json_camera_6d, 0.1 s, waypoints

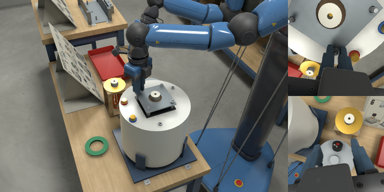R -32 -190 1177, -36 88 30, -74 -47 48, 56. L -20 -28 1007, -1 72 69, -64 53 -56, 12. Base. Camera 1691, 1 -72 -69
{"right": {"position": [-0.032, -0.190, 1.177], "rotation": [-0.564, 0.047, -0.825, -0.742, -0.469, 0.480], "gripper": 0.056}, "left": {"position": [-0.020, -0.028, 1.007], "rotation": [0.768, 0.449, -0.457, -0.641, 0.530, -0.556], "gripper": 0.012}, "base": [0.000, 0.000, 0.000]}

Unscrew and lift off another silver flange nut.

{"right": {"position": [-0.032, -0.189, 1.176], "rotation": [-0.563, 0.047, -0.825, -0.742, -0.469, 0.480], "gripper": 0.056}, "left": {"position": [-0.020, -0.028, 1.007], "rotation": [0.759, 0.456, -0.465, -0.651, 0.524, -0.549], "gripper": 0.000}, "base": [0.000, 0.000, 0.001]}
